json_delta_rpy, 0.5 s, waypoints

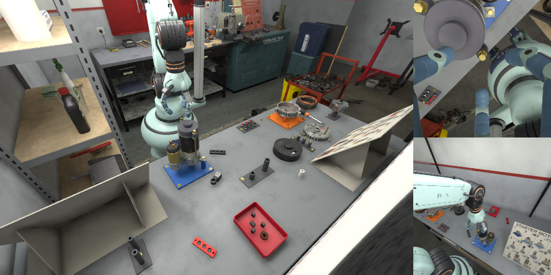R 243 -57 289, 1 0 -100, -98 -21 0, 63, tips 0 -42 147, 33 19 147, -33 19 147. Base. Camera 802 -302 658, -64 41 -65, 55 84 -1

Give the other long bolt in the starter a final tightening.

{"arm": {"position": {"x": 32.9, "y": 0.8, "z": 86.4}, "rotation": {"roll": 0.0, "pitch": 0.1, "yaw": 0.0}, "grip": 1.00, "thumb": {"thumb_x": 0.0, "thumb_y": -39.3, "thumb_z": -0.2}, "index": {"index_x": 38.8, "index_y": 22.0, "index_z": -0.1}, "middle": {"middle_x": -37.6, "middle_y": 22.1, "middle_z": -0.1}}}
